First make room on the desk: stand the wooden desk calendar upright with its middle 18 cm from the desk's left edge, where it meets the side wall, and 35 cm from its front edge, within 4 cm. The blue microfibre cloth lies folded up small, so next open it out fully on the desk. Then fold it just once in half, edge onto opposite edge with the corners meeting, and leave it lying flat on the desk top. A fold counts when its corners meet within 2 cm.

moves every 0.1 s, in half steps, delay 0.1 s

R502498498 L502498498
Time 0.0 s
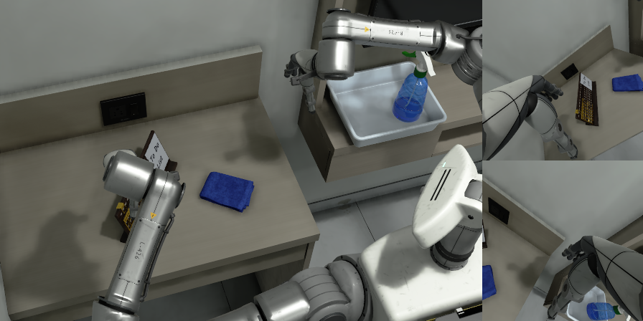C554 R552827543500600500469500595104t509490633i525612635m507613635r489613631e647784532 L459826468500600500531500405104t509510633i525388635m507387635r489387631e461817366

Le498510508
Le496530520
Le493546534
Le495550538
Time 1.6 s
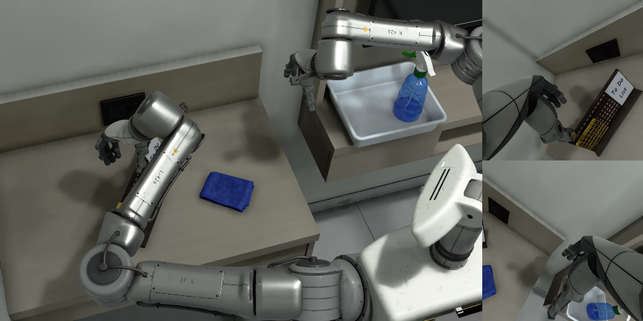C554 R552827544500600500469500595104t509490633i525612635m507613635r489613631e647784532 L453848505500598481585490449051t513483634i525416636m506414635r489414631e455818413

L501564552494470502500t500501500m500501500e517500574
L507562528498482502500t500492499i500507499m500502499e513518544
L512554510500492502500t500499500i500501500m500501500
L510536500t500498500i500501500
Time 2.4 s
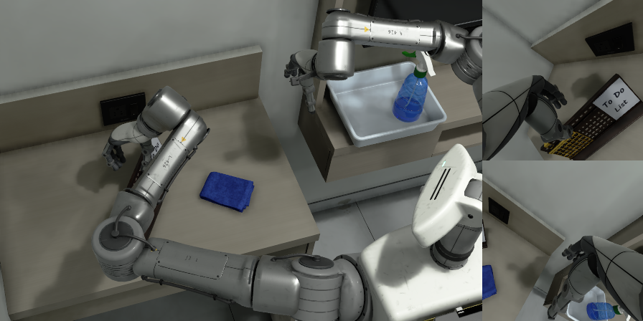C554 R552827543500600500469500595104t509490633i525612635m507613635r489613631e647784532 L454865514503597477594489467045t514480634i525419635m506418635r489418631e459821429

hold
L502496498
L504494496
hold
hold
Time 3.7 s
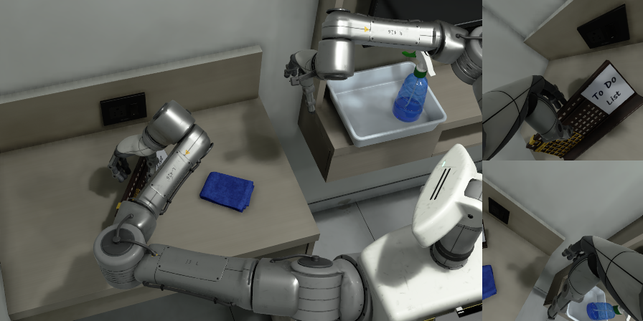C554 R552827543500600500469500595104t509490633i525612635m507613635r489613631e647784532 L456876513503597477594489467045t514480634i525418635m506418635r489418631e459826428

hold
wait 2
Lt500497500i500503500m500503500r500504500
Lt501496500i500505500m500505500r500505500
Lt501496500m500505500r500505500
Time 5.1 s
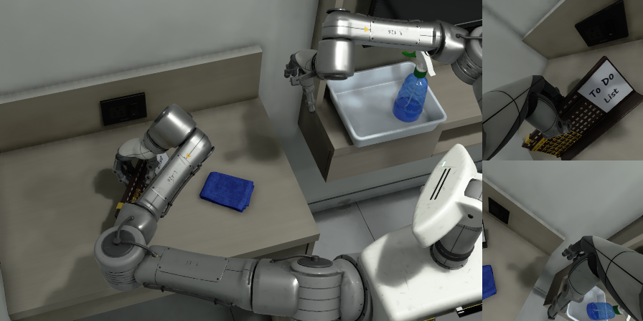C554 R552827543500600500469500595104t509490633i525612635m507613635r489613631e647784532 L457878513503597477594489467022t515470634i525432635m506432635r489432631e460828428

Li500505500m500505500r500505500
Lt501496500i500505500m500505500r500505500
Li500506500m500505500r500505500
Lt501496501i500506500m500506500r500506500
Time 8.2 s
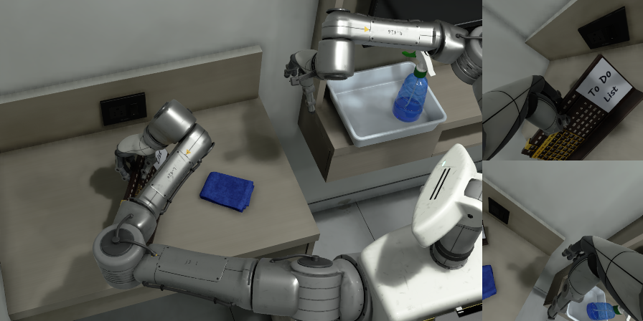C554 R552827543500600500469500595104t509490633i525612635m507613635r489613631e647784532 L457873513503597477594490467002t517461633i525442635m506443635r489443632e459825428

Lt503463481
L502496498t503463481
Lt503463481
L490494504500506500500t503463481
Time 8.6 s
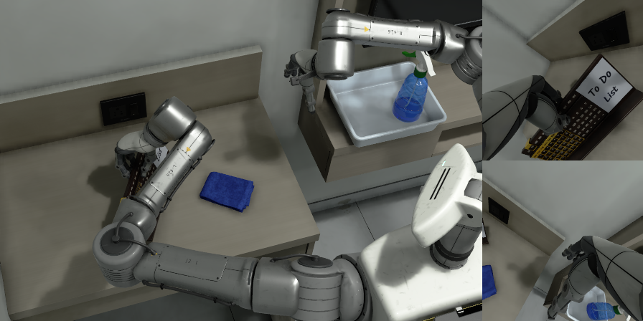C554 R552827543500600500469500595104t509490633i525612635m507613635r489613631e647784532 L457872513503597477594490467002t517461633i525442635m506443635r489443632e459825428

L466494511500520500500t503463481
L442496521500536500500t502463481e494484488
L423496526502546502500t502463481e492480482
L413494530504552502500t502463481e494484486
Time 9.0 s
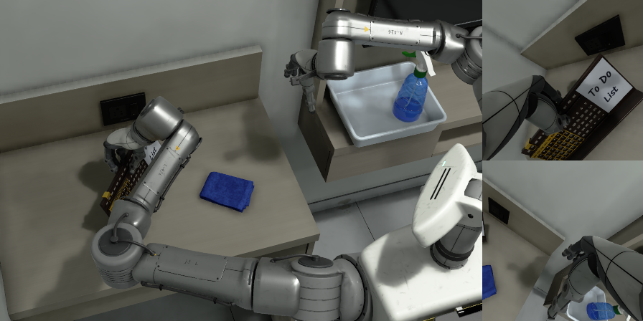C554 R552827543500600500469500595104t509490633i525612635m507613635r489613631e647784532 L448872517499597476586489451002t517461633i525442635m506443635r489443632e458823427

L411494532504554502500t502463481e496488488
L409494530504554502500t502463481e498490496
L411494530504554502500t502463481e502498506
L409492532506554502500t502463481e504494520
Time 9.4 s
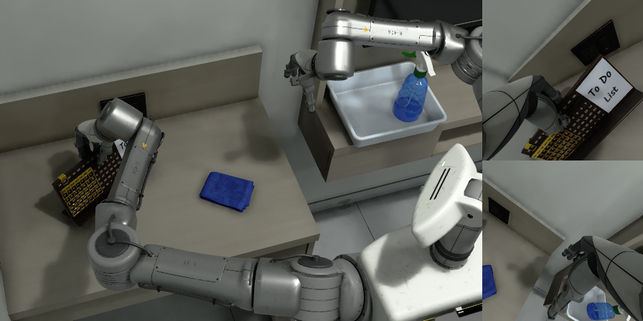C554 R552827543500600500469500595104t509490633i525612635m507613635r489613631e647784532 L428872524490597480561490422002t517461633i525442635m506443635r489443632e457820424

L409492532506556504500t502463481e507496534
L415498528506552504500t502463481
L426508525504546502500t502463481
L446518519504534502500t502463481
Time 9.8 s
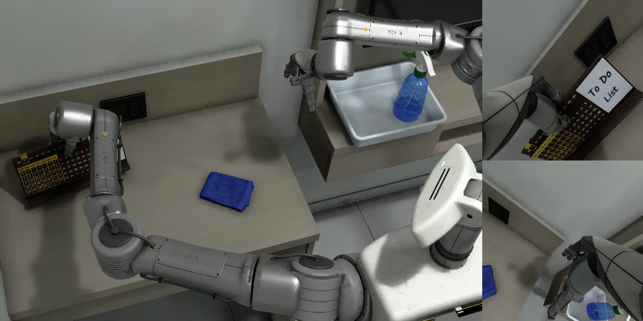C554 R552827543500600500469500595104t509490633i525612635m507613635r489613631e647784532 L411872530483598487531492405002t517461633i525442635m506443635r489443632e459819430

L472526511504518502500t502463481
L492522502502506502500t502463481
L500508496t501463481
Lt501464482
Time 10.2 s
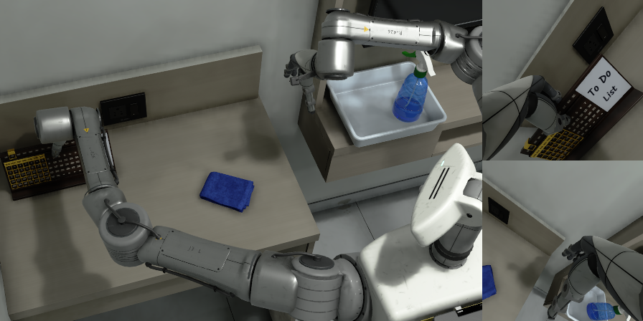C554 R552827544500600500469500595104t509490633i525612635m507613635r489613631e647784532 L403878533481598491516494401002t517461633i525442636m506443635r489443631e462821438

Lt501464482
Lt501464482
Lt501464482
Lt501464482
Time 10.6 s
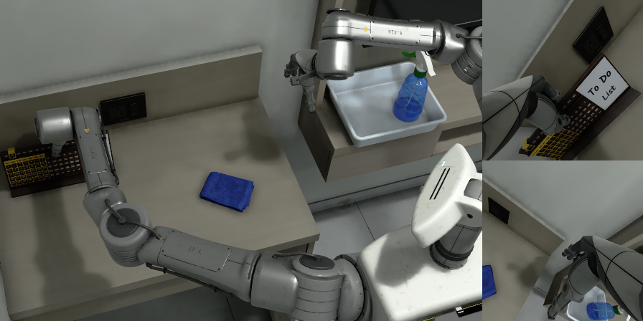C554 R552827543500600500469500595104t509490633i525612635m507613635r489613631e647784532 L403878533480598491516494401002t517461633i525442636m506443635r489444631e462822438

Lt501464482
L504498498t500467485i495523488m500509495r500506497
Lt500484495i497511496m500504498r500503499
Lt500501500i501500500m499500500r500499500
L504498496i501500500m500499500
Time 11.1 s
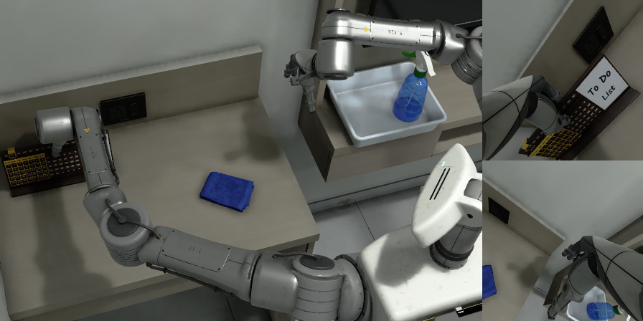C554 R552827543500600500469500595104t509490633i525612635m507613635r489613631e647784532 L403878533480598491516494401002t517461633i525442636m506443635r489444631e462822438

Li501500500
Lt500500499i500500499m500499499r500499500
Lt500501499i500499499m500498499r500498500
Lt499505500i500494499m500493500r500494500
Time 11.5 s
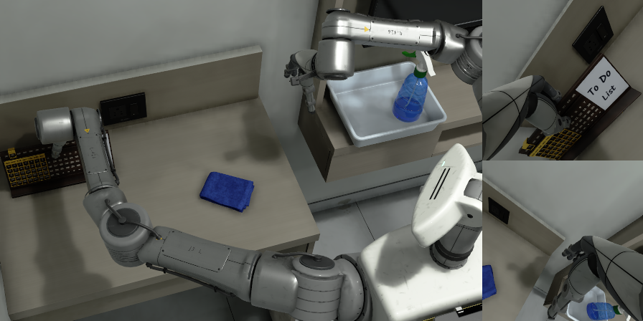C554 R552827543500600500469500595104t509490633i525612635m507613635r489613631e647784532 L403878533480598491516494401006t516463633i526440636m505441636r489442631e462822438

Lt498509501i499488499m501488500r500491499
Lt498511501i499484498m501487500r500491499
Lt498509501i499484498m501490500r500492499
Li499494500r500489500
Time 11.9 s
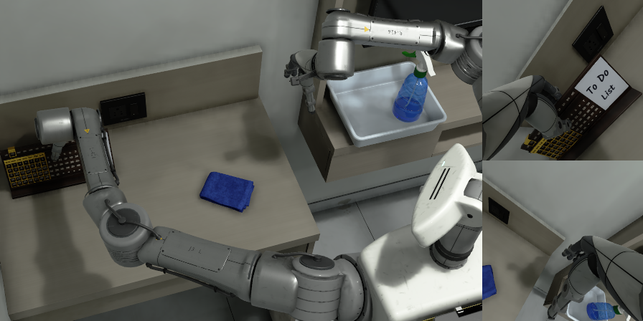C554 R552827543500600500469500595104t509490633i525612635m507613635r489613631e647784532 L403878533480598491516494401025t515471634i525429635m506430635r489433631e462822438

Lt500501500i500501501r500492501
Lt500499500i500504502r500496501
hold
hold
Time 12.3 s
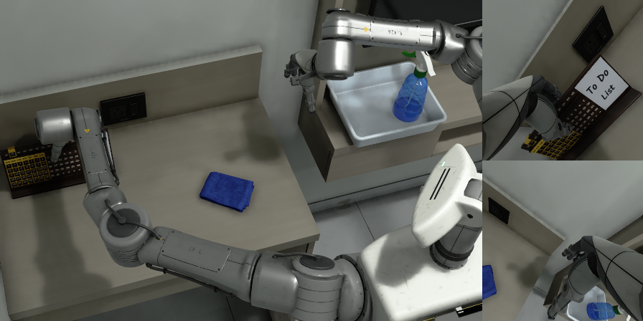C554 R552827543500600500469500595104t509490633i525612635m507613635r489613631e647784532 L403878533480598491516494401035t514475634i525423635m506425635r489423631e462822438

hold
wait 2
L504478500
L502454504
L508432500500506498500
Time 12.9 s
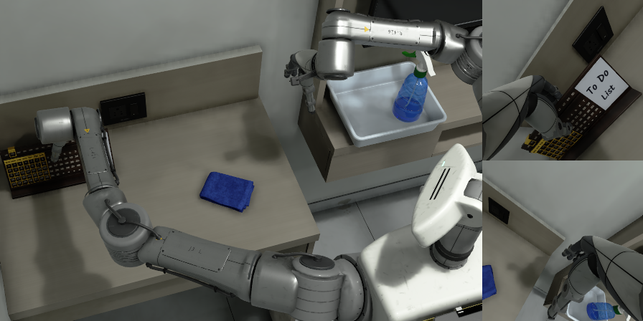C554 R552827543500600500469500595104t509490633i525612635m507613635r489613631e647784532 L403878533480598491516494401034t514475634i525424636m506425635r489424632e462821438

L520424494500512496500
L536426481500524492500
L555436467500538488500
L555450463500540488500
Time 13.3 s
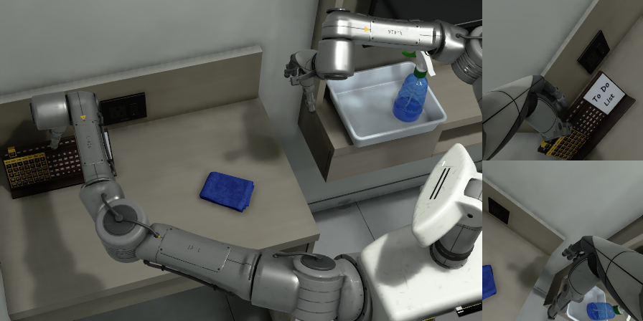C554 R552827543500600500469500595104t509490633i525612635m507613635r489613631e647784532 L406863532483598493506494400034t514475634i525424636m506425635r489424632e460815435

L545464471500532490500
L528478483500518492500
hold
L504496498500502498500
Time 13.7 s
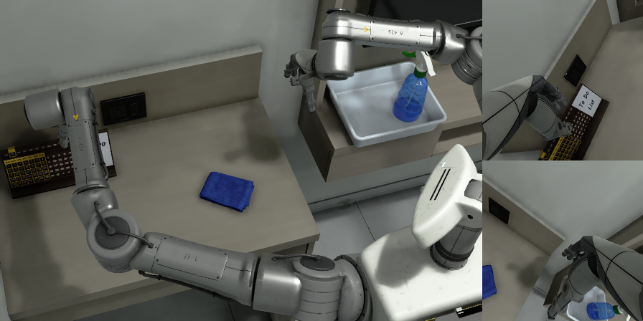C554 R552827543500600500469500595104t509490633i525612635m507613635r489613631e647784532 L415855527488599497483495402034t514475634i525424636m506425635r489424632e458811428

hold
hold
hold
hold
hold
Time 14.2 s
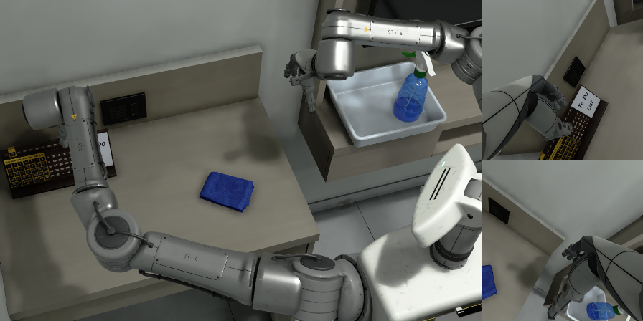C554 R552827543500600500469500595104t509490633i525612635m507613635r489613631e647784532 L415855527489599497482495402034t514475634i525424636m506425635r489424632e458811428

L504498498
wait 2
L504496498
Lt500502501i500497501m500501499
Lt498510502i498487502m499513491r499509496
Lt496523501i495474501m499523473r499525481
Lt495530499i493471499m500526455r500533457
Lt496526497i494477496m501514462r501522450
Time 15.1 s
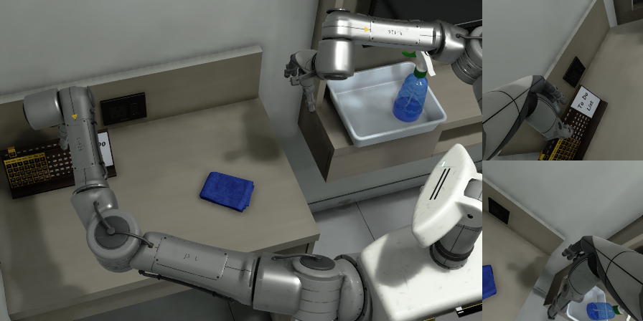C554 R552827543500600500469500595104t509490633i525612635m507613635r489613631e647784532 L416855527489599497482495402040t513480635i524416638m506433630r488429629e458811428

Lm501505477r501506465
Lm501502491r501498484
Li499499500m500500494r500499493
hold
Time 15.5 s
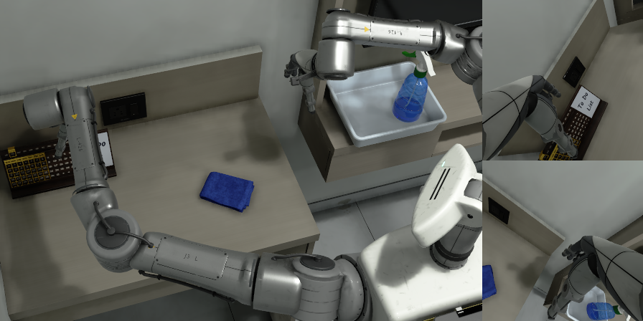C554 R552827543500600500469500595104t509490633i525612635m507613635r489613631e647784532 L416855527489599497482495402073t509510633i517388634m507454585r489456576e458811428

hold
Lm500500499
L512500496500504500500t501495501i500502501
L540506495498516500500t501492501i500506501e498500500
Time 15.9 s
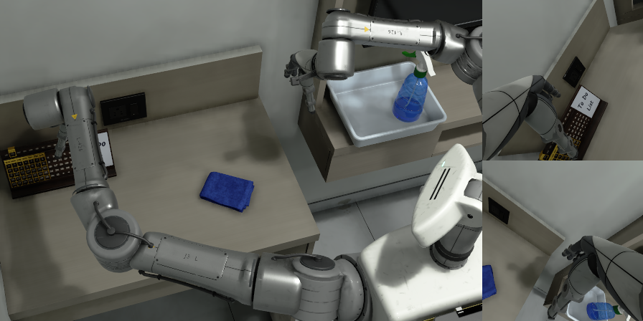C554 R552827543500600500469500595104t509490633i525612635m507613635r489613631e647784532 L416855527489599497482495402074t509510633i516388634m506453581r489456572e458811428

L568512491496528500500t502489501i500509501e496502492
L592518488494540498500t502490500i500510500e498508488
L604522486494546498500t502490500i500510500e498512492
L608522488494548498500t502490500i500510500
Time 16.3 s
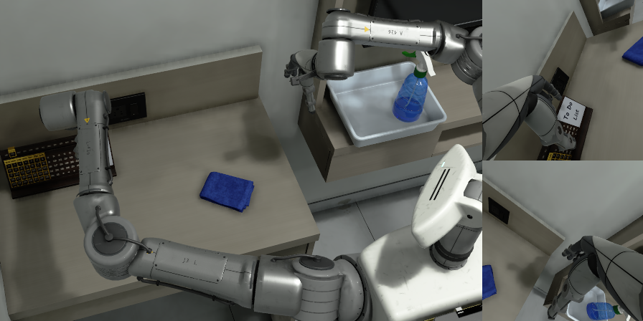C554 R552827543500600500469500595104t509490633i525612635m507613635r489613631e647784532 L428858525488599496464492407057t510499634i516398635m506453580r489456572e457812424

L610524486494548498500t502490500i500510500
L612522488494548500500t502489500i500510500
L612524488494550500500t502490500i500511500
L612524488494550500500t502491500i500511500
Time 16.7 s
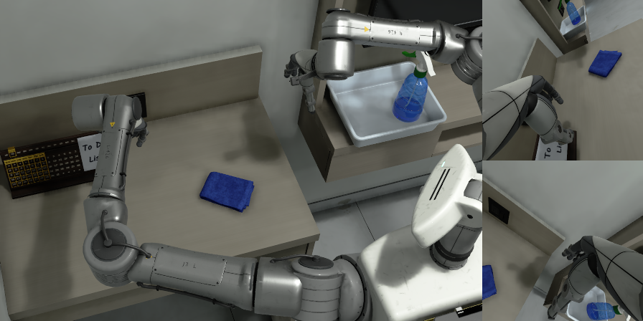C554 R552827543500600500469500595104t509490633i525612635m507613635r489613631e647784532 L453864523486599497431488428036t513485634i516412635m506453580r489456572e456814422

L612524488492548500500t502492500i500506500
L612524486492548502500i500505500e509516534
L612524486494548502500t500499500i500504500e511518536
L610522488496548502500t500499500e513522540
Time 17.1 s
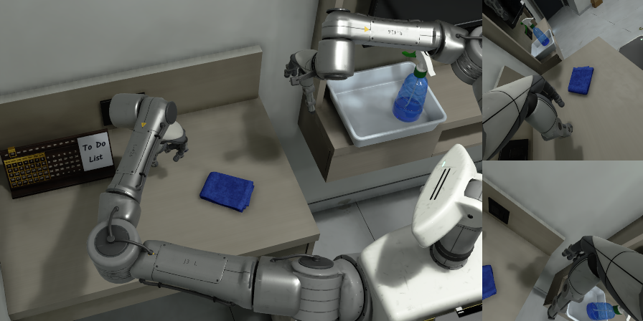C554 R552827543500600500469500595104t509490633i525612635m507613635r489613631e647784532 L473869521484599497413484453024t514476634i517420635m506453580r489456572e458817426

L610524488496548502500t500496499i500506499m500500499r500500499e515522544
L612524488496548504500t500501500i499500500m500499500r501500500e519526550
L610522486496548504500t500501500e523528554
L610522486496548504500t500501500i500499500m500500501e527528559
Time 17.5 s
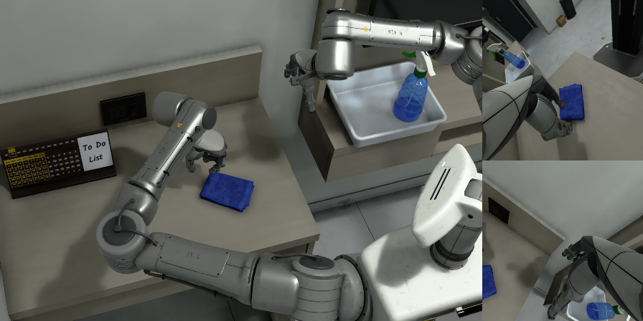C554 R552827543500600500469500595104t509490633i525612635m507613635r489613631e647784532 L499875518480598501402480491020t514475634i516424635m507453580r489456571e460821434

L608526486496546504500
L600532488498544504500t500499500i500501500
L582538490498536504500
L552544491498522502500
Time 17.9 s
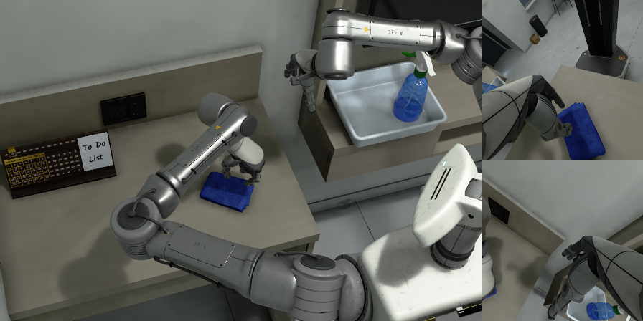C554 R552827543500600500469500595104t509490633i525612635m507613635r489613631e646784532 L520882516478597506406477524021t514475634i517423635m507453580r490456572e466827445

L528542495500510500500
L510524496
hold
L502498500500500500500
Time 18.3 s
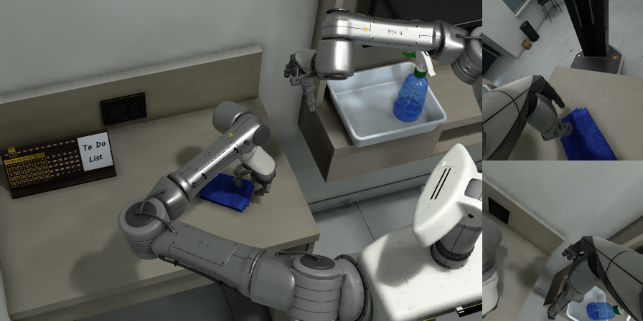C554 R552827543500600500469500595104t509490633i525612635m507613635r489613631e646784532 L525889515478597507408477531021t514475634i516423635m507453580r490456572e469833449

L502498500
hold
hold
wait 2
L500498498
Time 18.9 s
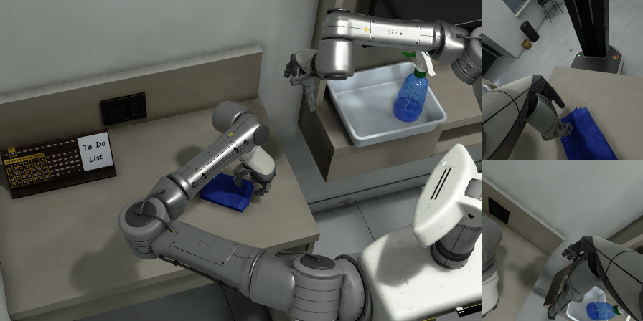C554 R552827543500600500469500595104t509490633i525612635m507613635r489613631e646784532 L525889515478597507408477531021t514475634i516423635m507453580r490456572e469833449

hold
hold
L502510500
L502524500
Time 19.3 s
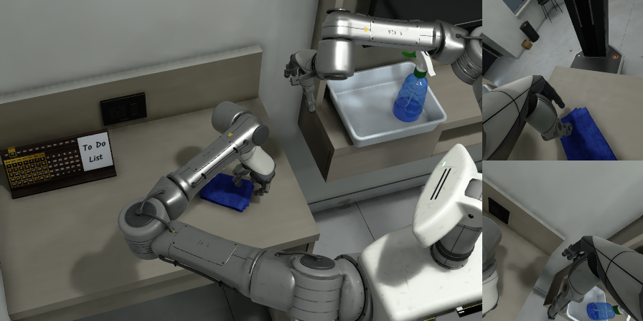C554 R552827543500600500469500595104t509490633i525612635m507613635r489613631e646784532 L525889515478597507408477531021t514475634i516423635m507453580r490456572e469833449

L500530500
L500530500
L500528500
L502524500
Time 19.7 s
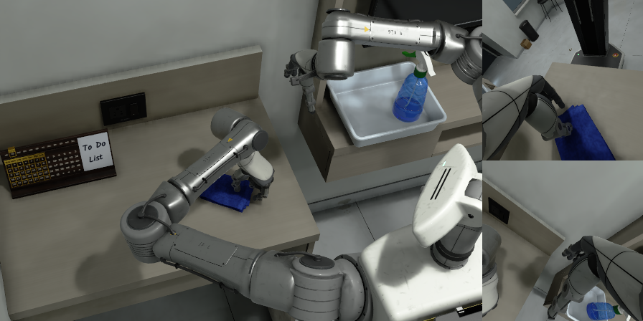C554 R552827543500600500469500595104t509490633i525612635m507613635r489613631e646784532 L524895515478597507408477531021t514475634i516423635m507453580r490456572e470836448

L502514500
hold
hold
hold
L500500500t500498500i499503500
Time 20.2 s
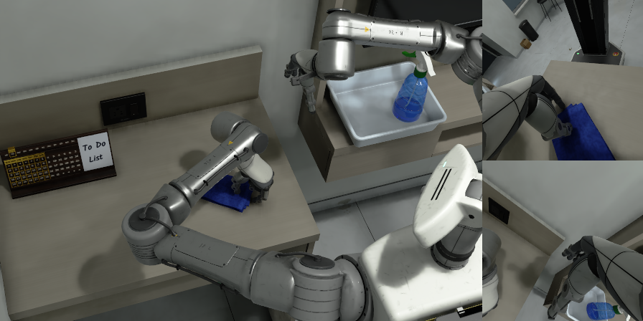C554 R552827543500600500469500595104t509490633i525612635m507613635r489613631e646784532 L525898516478597507408477531020t514475634i517424635m507453580r490456572e471838448

L500498500t501496500i500504500
L500496498i500504500
L502494498t500496500i500505500
L502492498t501497500i500504500
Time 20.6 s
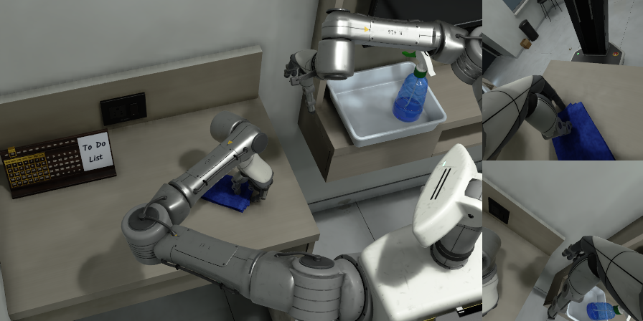C554 R552827543500600500469500595104t509490633i525612635m507613635r489613631e646784532 L524898516478597507408477531015t515472634i517427635m507453580r490456572e471837448

L502492498t501497500i500505500
L502494498t500497500i500505500
Lt500497500i500505500
Lt500497500i500505500
